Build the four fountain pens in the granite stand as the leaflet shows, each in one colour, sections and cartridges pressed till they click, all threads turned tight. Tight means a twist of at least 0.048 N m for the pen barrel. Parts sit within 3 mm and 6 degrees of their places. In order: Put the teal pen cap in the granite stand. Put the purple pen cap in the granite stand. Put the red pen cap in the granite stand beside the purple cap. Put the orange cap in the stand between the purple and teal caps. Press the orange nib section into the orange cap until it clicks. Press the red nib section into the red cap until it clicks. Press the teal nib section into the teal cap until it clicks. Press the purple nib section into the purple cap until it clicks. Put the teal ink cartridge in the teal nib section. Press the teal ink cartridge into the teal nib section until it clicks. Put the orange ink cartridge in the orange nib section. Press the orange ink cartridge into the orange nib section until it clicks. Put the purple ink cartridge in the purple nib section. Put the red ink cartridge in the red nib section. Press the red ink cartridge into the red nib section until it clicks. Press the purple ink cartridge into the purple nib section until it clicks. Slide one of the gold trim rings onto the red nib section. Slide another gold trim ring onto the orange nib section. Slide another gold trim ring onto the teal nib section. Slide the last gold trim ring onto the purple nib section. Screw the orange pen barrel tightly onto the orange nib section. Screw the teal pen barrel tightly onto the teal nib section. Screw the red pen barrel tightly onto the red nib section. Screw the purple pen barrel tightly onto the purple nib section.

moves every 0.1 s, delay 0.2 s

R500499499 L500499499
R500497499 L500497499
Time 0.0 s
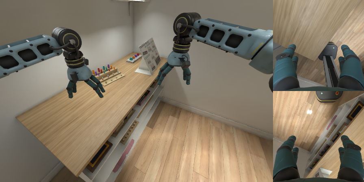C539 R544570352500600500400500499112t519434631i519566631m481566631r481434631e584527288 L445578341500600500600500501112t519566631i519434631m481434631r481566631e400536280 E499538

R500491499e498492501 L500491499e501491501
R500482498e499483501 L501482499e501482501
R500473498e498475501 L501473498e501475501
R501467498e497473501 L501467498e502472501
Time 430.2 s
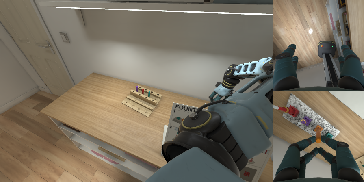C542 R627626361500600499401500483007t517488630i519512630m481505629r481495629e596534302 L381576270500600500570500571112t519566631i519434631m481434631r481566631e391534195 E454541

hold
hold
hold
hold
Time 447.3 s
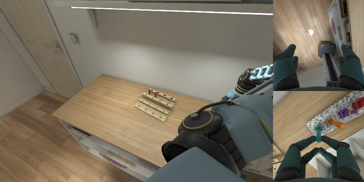C542 R634625348500600500540500408009t518488630i519514631m481506630r481494630e597530295 L381576270500600500570500571112t519566631i519434631m481434631r481566631e391534195 E454541

R502500510500571500500
R503500510500571500500
R506500509500571500500
R508500507500571500500
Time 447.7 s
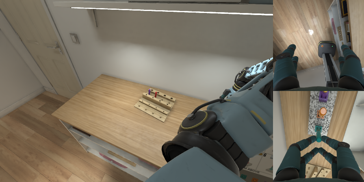C542 R635625353500600500447500415009t518488630i519514631m481506630r481494630e594529302 L381576270500600500570500571112t519566631i519434631m481434631r481566631e391534195 E454541

R509500505500571500500
R511500503500571500500
R511500500500571500500
R512500498500571500500
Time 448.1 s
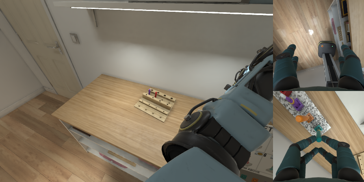C542 R637625355500600500403500474009t518488630i519514631m481506630r481494630e590531309 L381576270500600500570500571112t519566631i519434631m481434631r481566631e391534195 E454541

R511500496500572500500
R510500494500572499500
R509500492500571499500
R507500490500571499500
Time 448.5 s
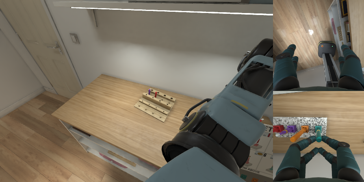C542 R641625354500600499417500556009t518488630i519514631m481506630r481494630e588533313 L381576270500600500570500571112t519566631i519434631m481434631r481566631e391534195 E454541

R505500489501571500500
R503500488500571500500
R500500488500571500500
R498500488500572500500t500504499i500492497m500495498r500506497e492495505
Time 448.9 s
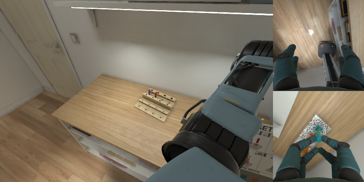C542 R643625351500600500488500599009t518488630i519514631m481506630r481494630e586534316 L381576270500600500570500571112t519566631i519434631m481434631r481566631e391534195 E454541

R496500488500572500500t500501499i500497499m500498499r500502499
R494500489500568500500t500499500i500501500m500501500r500499500
R495500492500547500500t500497500i500504500m500503500r500497500
R497500496500525500500t500495500i500505500m500505500r500495500
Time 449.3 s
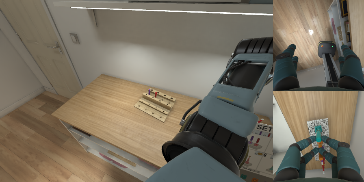C542 R642625347500600500567500574011t518487630i519514631m481507630r481493630e583532318 L381576270500600500570500571112t519566631i519434631m481434631r481566631e391534195 E454541

R499500498500508500500t500493500i500507500m500510500r500490500
Rt500496500i500503500
Ri500500501m500507501
R501499499500495500500i500498500r500496500
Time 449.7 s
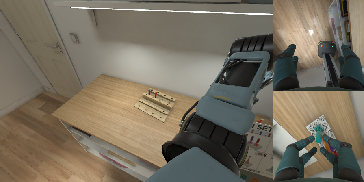C542 R641626346500600500582500558023t518481631i519520631m481514630r481485631e582531319 L381576270500600500570500571112t519566631i519434631m481434631r481566631e391534195 E454541

R503497502500475500500
R505495505500453500500
R506493508500436500500m500501500
R505493509501430500500
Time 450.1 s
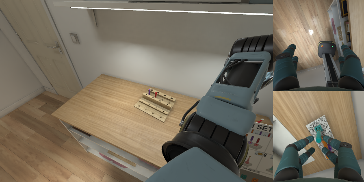C542 R642625347500600500565500576022t518481631i519519631m481517631r481482631e583532318 L381576270500600500570500571112t519566631i519434631m481434631r481566631e391534195 E454541

R502493510501428500500
R500493510501428500500
R497495510500428500500
R495497509500428500500
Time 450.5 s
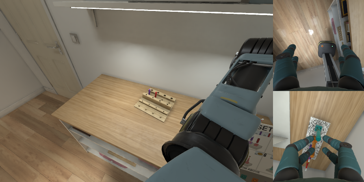C542 R643623351500600500486500599021t518481631i519518631m481518631r481482631e586532315 L381576270500600500570500571112t519566631i519434631m481434631r481566631e391534195 E454541

R493499507500428500500
R491499506500427500500
R490499503501427500500
R489499501501428500500e508494485
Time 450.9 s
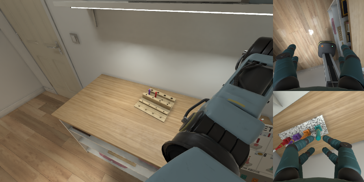C542 R641622354500600500415500553021t518481631i519518631m481518631r481482631e588532312 L381576270500600500570500571112t519566631i519434631m481434631r481566631e391534195 E454541

R489499499501428500500
R488499497500428500500
R489499494500428500500
R490499492500428500500
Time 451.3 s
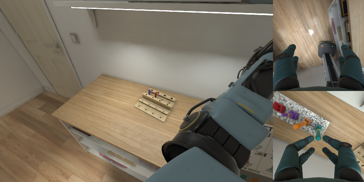C542 R637622355500600500405500469021t518481631i519518631m481518631r481482631e591529307 L381576270500600500570500571112t519566631i519434631m481434631r481566631e391534195 E454541

R493499490500428500500
R495499489500428500500
R497499488500428500500
R499499487500428500500
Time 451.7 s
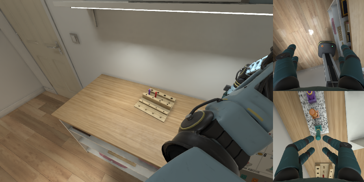C542 R634622352500600500462500407021t518481631i519518631m481518631r481482631e593528301 L381576270500600500570500571112t519566631i519434631m481434631r481566631e391534195 E454541

R502499487500427500500
R504499488500427500500
R506500489500428500500
R508500491500428501500
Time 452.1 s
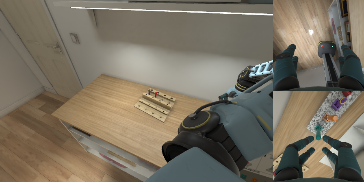C542 R635622348500600500547500412021t518481631i519518631m481518631r481482631e597529293 L381576270500600500570500571112t519566631i519434631m481434631r481566631e391534195 E454541

R510500493500428500500
R511501495500428500500
R511503497500428500500
R511504500500428500500
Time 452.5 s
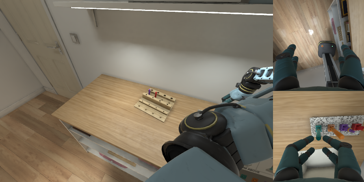C542 R638622346500600500598500478021t518481631i519518631m481518631r481482631e601534288 L381576270500600500570500571112t519566631i519434631m481434631r481566631e391534195 E454541

R511505502500427500500
R510505503500431500500
R507504503500451500500
hold
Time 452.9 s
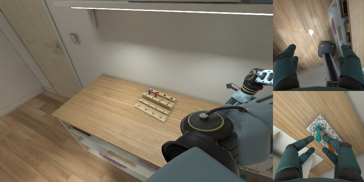C542 R642625347500600500574500567021t518481631i519518631m481518631r481482631e603540287 L381576270500600500570500571112t519566631i519434631m481434631r481566631e391534195 E454541

hold
hold
hold
R499499498t500504500i500496500m500495500r500504500
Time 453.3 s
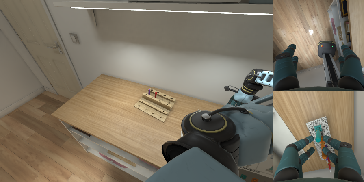C542 R642625347500600499565500576021t518481631i519518631m481518631r481482631e604542287 L381576270500600500570500571112t519566631i519434631m481434631r481566631e391534195 E454541

R499500498
Ri500496500
Rt500504500i500496500m500495500r500504500
Rt500504500i500496500m500495500r500504500
Ri500496500m500495500
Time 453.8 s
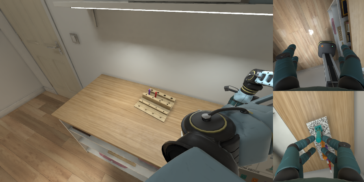C542 R642625347500600499565500576013t518485631i519514631m481513631r481485631e604542287 L381576270500600500570500571112t519566631i519434631m481434631r481566631e391534195 E454541

Rt500499500i500501500m500495500r500504500
Rm500495500r500504501
Rm500495500
R500500498500504500500r500504500e501503498
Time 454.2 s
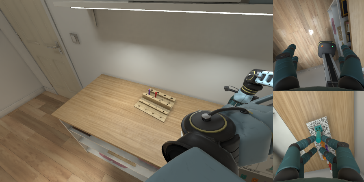C542 R642625347500600499565500576013t518486631i519515631m481508631r481490631e604542287 L381576270500600500570500571112t519566631i519434631m481434631r481566631e391534195 E454541

R497500496500524500500i500499500m500499500
R494500494501547500500t500504499i500494498m500495497r500506497
R491499494500564500500t500504500i500495500m500498500r500504500
R489499495500570500500t501500500i500499500m500499500r500502500
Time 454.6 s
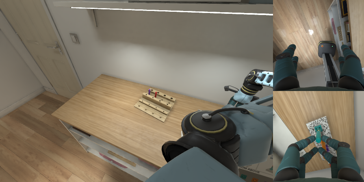C542 R641625347500600499576500565014t518485631i519515631m481506631r481492631e603541286 L381576270500600500570500571112t519566631i519434631m481434631r481566631e391534195 E454541

R488499497500572500500t500502499i500495498m500494498r500506498
R488500499500573500500t500505497i500490495m500489494r500510494
R489500502500573500500t500507497i500488495m500487494r500512494
R490499504501573500500r500512494
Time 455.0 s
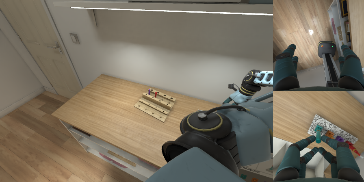C542 R638625346500600499599500488011t519486631i519513631m481505632r481493632e601535288 L381576270500600500570500571112t519566631i519434631m481434631r481566631e391534195 E454541

R492499507501572500500
R493499508500572500500t500506498
R496499509500572500500
R498499510500573500500
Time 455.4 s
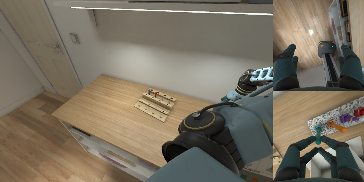C542 R634626348500600500555500416008t519487630i519512630m481504631r481493631e598531294 L381576270500600500570500571112t519566631i519434631m481434631r481566631e391534195 E454541

R500499510500573500500e491499519
R503499510500573500500
R505499508500572500500
R507500507500572500500
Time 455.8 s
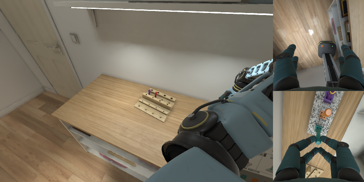C542 R634626352500600500471499404008t519487630i519512630m481504631r481493631e594530301 L381576270500600500570500571112t519566631i519434631m481434631r481566631e391534195 E454541

R509499505500572499500
R510499504500572499500
R511499501500572500500
R512499499501573500500
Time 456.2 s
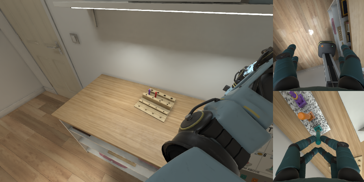C542 R636626354500600499408500460008t519487630i519512630m481504631r481493631e591531308 L381576270500600500570500571112t519566631i519434631m481434631r481566631e391534195 E454541

R511500496501573500500
R511499494500572500500
R509499491500572500500
R507499490500572500500
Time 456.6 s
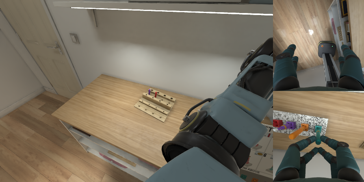C542 R640626354500600500411500545008t519487630i519512630m481504631r481493631e589533312 L381576270500600500570500571112t519566631i519434631m481434631r481566631e391534195 E454541

R505500488500572500500
R503500487500572500500
R501499487500573500500
R499499488500573500500t500504499i500493497m500491496r500509496
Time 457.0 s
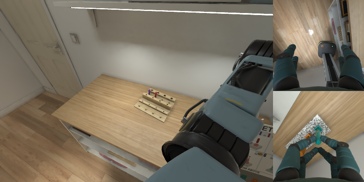C542 R643626351500600500476500597008t519487630i519512630m481504631r481493631e586533315 L381576269500600500570500571112t519566631i519434631m481434631r481566631e391534195 E454541

R496499488500572500500t500501500i500498499m500497499r500503499e491495506
R494499489500568500500t500499500i500501500m500501500r500499500
R495499492500548500500t500497500i500503500m500503500r500497500
R497499495500525500500t500495500i500505500m500505500r500495500
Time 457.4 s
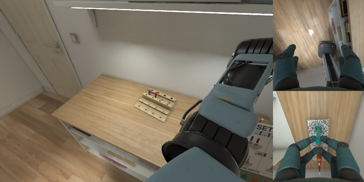C542 R642626347500600500559500581009t519487630i519512630m481505631r481492631e583531318 L381576269500600500570500571112t519566631i519434631m481434631r481566631e391534195 E454541

R499500498t500493500i500507500m500512499r500491499
Rt500497501i500504501m500511500r500491500
hold
R500499499500500500500
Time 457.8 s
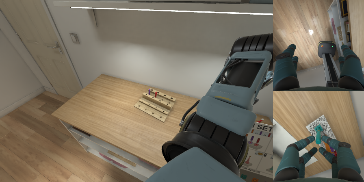C542 R641626346500600500582500558020t519481630i519518631m481512631r481486631e582531318 L381576270500600500570500571112t519566631i519434631m481434631r481566631e391534195 E454541

Rt500501500m500502500
R500498499500496500500
R503496501500477500500
R505494504500455500500
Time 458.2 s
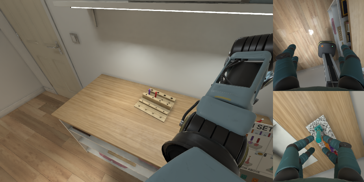C542 R641625346500600500580500560021t519482631i519519631m481518631r481482631e582531318 L381576270500600500570500571112t519566631i519434631m481434631r481566631e391534195 E454541

R506493507500439500500
R505492508500433500500
R502493509500432500500
R500493509500431500500
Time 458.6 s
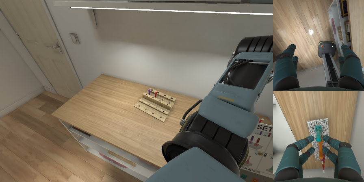C542 R643624349500600500532500595021t519482631i519519631m481518631r481481631e584531316 L381576270500600500570500571112t519566631i519434631m481434631r481566631e391534195 E454541

R498495509500431500500
R496497509500431500500
R494499508501431500500
R492499507501431500500
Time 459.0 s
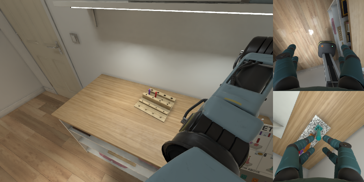C542 R642622352500600499452501588021t519482631i519519631m481518631r481481631e587531313 L381576270500600500570500571112t519566631i519434631m481434631r481566631e391534195 E454541

R491499504500431500500
R490499502500432500500
R489499500500432500500e509496485
R489499498500431500500
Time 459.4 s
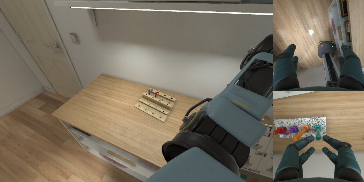C542 R639622355500600500403500523021t519482631i519519631m481518631r481481631e589530310 L381576270500600500570500571112t519566631i519434631m481434631r481566631e391534195 E454541

R490499496500431500500
R490499494500431500500
R491499492500432500500
R493499490500432500500
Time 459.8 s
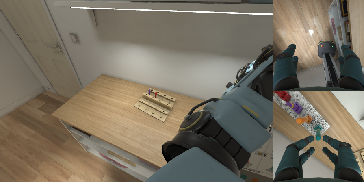C542 R636622354500600500417500444021t519482631i519519631m481518631r481481631e592528304 L381576270500600500570500571112t519566631i519434631m481434631r481566631e391534195 E454541

R495499488500431500500
R497499488500431500500
R499500488500431501500
R502500488500431500500
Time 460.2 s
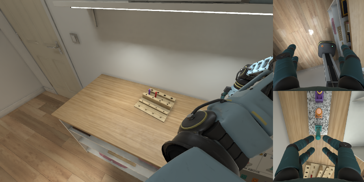C542 R634622351500600500485500401021t519482631i519519631m481518631r481481631e595528297 L381576270500600500570500571112t519566631i519434631m481434631r481566631e391534195 E454541

R504500489500431500500
R506501489500431500500
R508502491500432500500
R509504492500432500500
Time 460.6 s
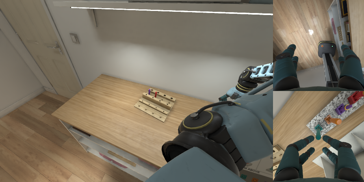C542 R635622347500600500563500422021t519482631i519519631m481518631r481481631e599530291 L381576270500600500570500571112t519566631i519434631m481434631r481566631e391534195 E454541

R510505495500431500500
R510506497500435500500
R508504498500454500500
R504502498500476500500
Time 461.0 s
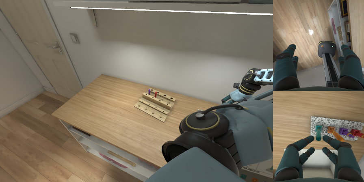C542 R638624346500600500600500501021t519482631i519519631m481518631r481481631e602536287 L381576270500600500570500571112t519566631i519434631m481434631r481566631e391534195 E454541

hold
hold
hold
R500500499t500505500i500494500m500494500r500505500
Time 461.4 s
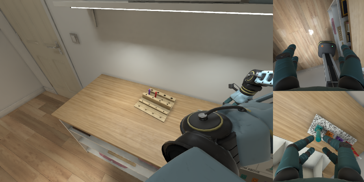C542 R639625346500600500599500514021t519482631i519519631m481518631r481481631e602537286 L381576270500600500570500571112t519566631i519434631m481434631r481566631e391534195 E454541

R500501499
Rt500505500i500494500r500505500
Rt500505500i500494500m500494500r500505500
Rt500501500i500499500m500494500r500505500
Ri500499499r500505500
